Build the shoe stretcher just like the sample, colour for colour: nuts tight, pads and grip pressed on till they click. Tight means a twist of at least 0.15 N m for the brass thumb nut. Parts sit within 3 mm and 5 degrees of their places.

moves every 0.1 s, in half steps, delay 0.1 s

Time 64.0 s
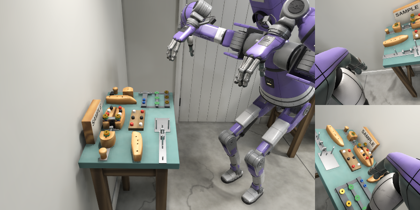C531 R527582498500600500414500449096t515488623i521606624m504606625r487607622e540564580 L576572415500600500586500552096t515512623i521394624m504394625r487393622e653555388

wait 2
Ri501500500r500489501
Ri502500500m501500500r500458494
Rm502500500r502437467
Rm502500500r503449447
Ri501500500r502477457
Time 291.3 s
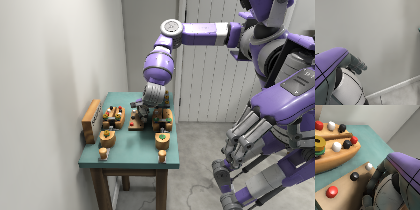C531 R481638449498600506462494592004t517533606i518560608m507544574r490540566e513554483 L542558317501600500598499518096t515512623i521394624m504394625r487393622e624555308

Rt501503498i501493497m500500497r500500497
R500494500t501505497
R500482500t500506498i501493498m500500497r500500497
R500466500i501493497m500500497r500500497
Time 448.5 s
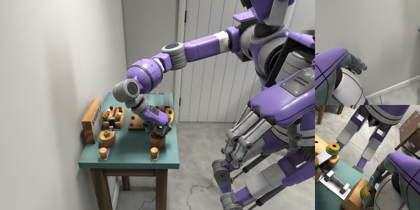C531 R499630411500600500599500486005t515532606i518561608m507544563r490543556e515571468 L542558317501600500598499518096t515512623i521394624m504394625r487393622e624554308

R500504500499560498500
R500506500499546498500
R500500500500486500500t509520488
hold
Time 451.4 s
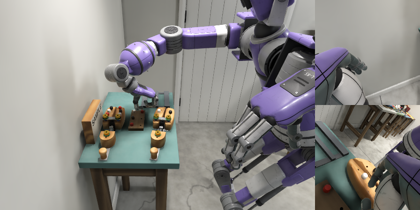C531 R485623451504600502590495544013t517527606i517566608m507544574r490540566e513556482 L542558317501600500598499518096t515512623i521394624m504394625r487393622e625554308

R481548558503468497500
R490550528
R497540508
R500520500
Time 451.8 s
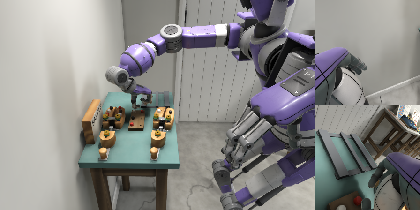C531 R481632461506600504580493560013t517527606i517566608m507544574r490540566e513560482 L542558317501600500598499518096t515512623i521394624m504394625r487393622e624554308

R500506500
hold
hold
R500502500
R500506500
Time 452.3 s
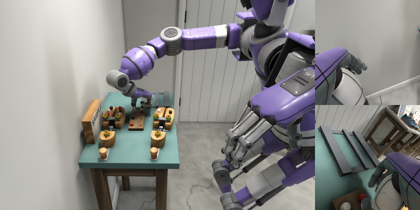C531 R481633461505600504580493560013t517527606i517566608m507544574r490540566e513561482 L542558317501600500598499518096t515512623i521394624m504394625r487393622e624554308

R500508500
R500510500498498501500
R499510498
R500510500501500502500
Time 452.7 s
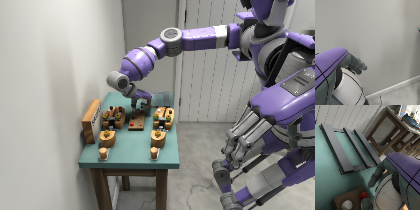C531 R481635461505600503579494561013t517527606i517566608m507544574r490540566e513562482 L542558317501600500598499518096t515512623i521394624m504394625r487393622e624554308

R500510500
R500508500
R500508500
R500510500
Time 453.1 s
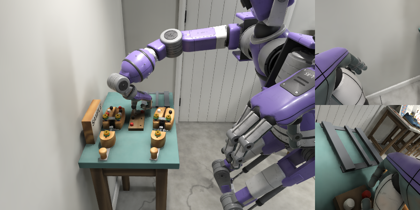C531 R481637461504600504579494560013t517527606i517566608m507544574r490540566e513563482 L542558317501600500598499518096t515512623i521394624m504394625r487393622e624554308

R500510500
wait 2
Rt501501500i500498500
Rt501505500i501495500
Ri501495500
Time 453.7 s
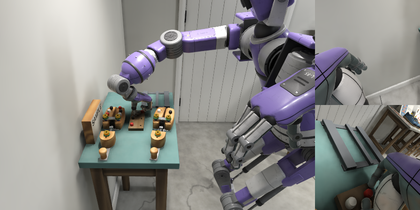C531 R481638461504600504579494561012t517528606i517565608m507544574r490540566e513564481 L542558317501600500598499518096t515512623i521394624m504394625r487393622e624554308

Ri500495500
Rt500502500i500495500
Ri501495500
Rt500498500i500499499
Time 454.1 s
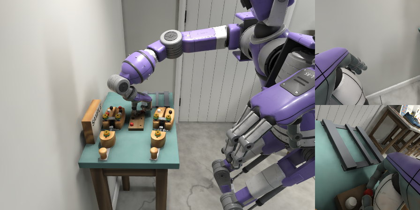C531 R481638461504600504579494561004t518532606i518559609m507544574r490540566e513564481 L542558317501600500598499518096t515512623i521394624m504394625r487393622e624554308

Rt500500499i500498498m500500499
Rt500504498i500496497m500500497r500500497
Rt501506498i501495498
Rm500500497
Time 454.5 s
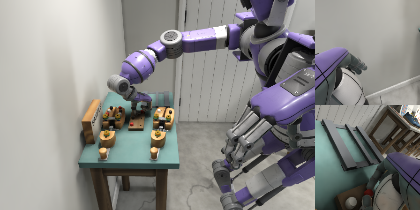C531 R481638461504600504579494561004t518533606i518558607m507544572r490540563e513564481 L542558317501600500598499518096t515512623i521394624m504394625r487393622e624554308

R500490500t500506498i501494498m500500497r500500497
R502478499i501493497m500500497
R513470490500502500500m500500497r500500497
R527468478499506498500
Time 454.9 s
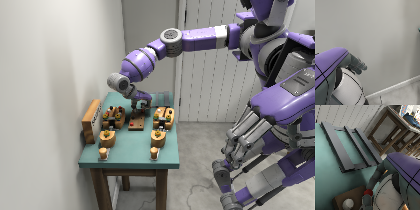C531 R482635460504600504580494560003t518533606i518558608m507544568r490540560e513561483 L542558317501600500598499518096t515512623i521394624m504394625r487393622e624554308

R545466464499510498500t501506497m500500497r500501497
R560462451500512500500e499470513
R563466450500514500500m500500497e500458506
R560472453499514498500m500501497r500501498
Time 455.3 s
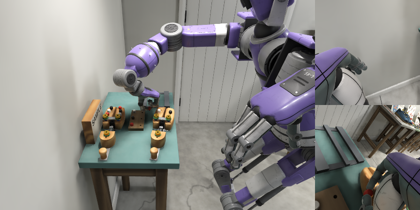C531 R493627451504600503584495554003t518533606i518558608m507544565r490541557e513555486 L542558317501600500598499518096t515512623i521394624m504394625r487393622e624554308

R541494468
R520516485499504498500
R506520493r500502499
hold
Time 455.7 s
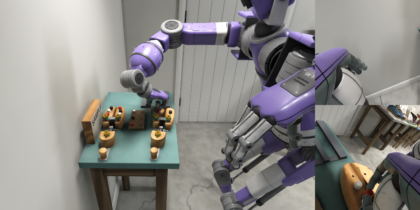C531 R499628447505600503586494550004t518533606i518558608m507545563r490542556e513555485 L542558317501600500598499518096t515512623i521394624m504394625r487393622e625554308

hold
hold
R501502502
R501506502
R500508500
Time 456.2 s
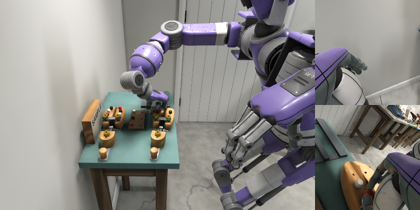C531 R499629447505600503586494550004t518533606i518558608m507545563r490544555e513555485 L542558317501600500598499518096t515512623i521394624m504394625r487393622e625554308

R500510500
R500508500
hold
hold
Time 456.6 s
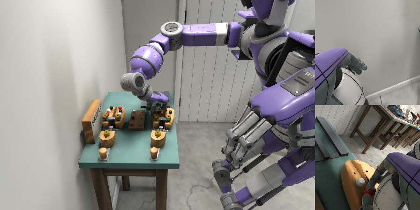C531 R499630447505600503586494550003t518533606i518559608m507545563r490544555e513556485 L542558317501600500598499518096t515512623i521394624m504394625r487393622e625554308

Rt500506497i501492496r500500501
Rt501513493i503486492m500500501r500499502
Rt502520488i504480487
R498504501
Rt503521487i505479486r500500499
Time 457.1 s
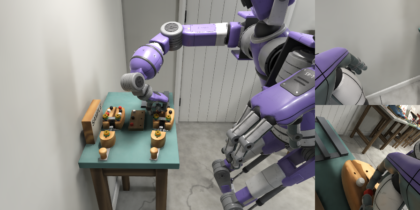C531 R499630447505600503586494550003t518534606i519559608m507545564r490543557e513556485 L542558317501600500598499518096t515512623i521394624m504394625r487393622e625554308

R498506501m500500499
R498510501
R500512500
R500516500
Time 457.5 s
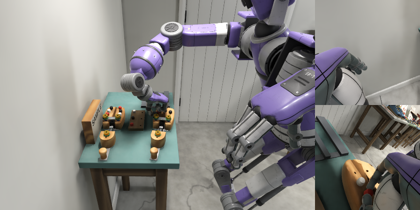C531 R499631447505600503586494550003t518534606i518559608m507545563r490543556e513556485 L542558317501600500598499518096t515512623i521394624m504394625r487393622e625554308

R498518501
R498520501
hold
R500508500
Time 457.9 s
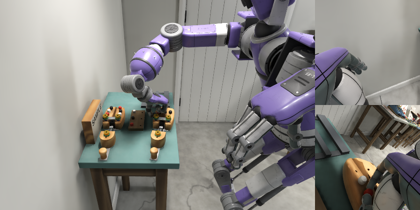C531 R499632447505600503586494550003t518534606i518559608m507545563r490543556e513557484 L543558317501600500598499518096t515512623i521394624m504394625r487393622e625554308

R500504500
R498500501
R498498501
hold
hold
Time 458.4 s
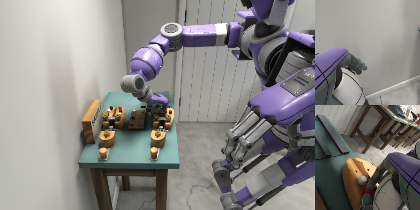C531 R499632447505600503586494550003t518534607i518558609m507545563r490543556e513557484 L542558317501600500598499518096t515512623i521394624m504394625r487393622e625554308

Rt501513493i503486492
R500500500t500502499i500497499
Rt500499500i500501500
Rt500498500i500502500
Rt500497500i500502500
Rt500497501i500502500
Rt500494501i499508499m500499503r500499503
Rt499496500i499507499m500499506r500498506
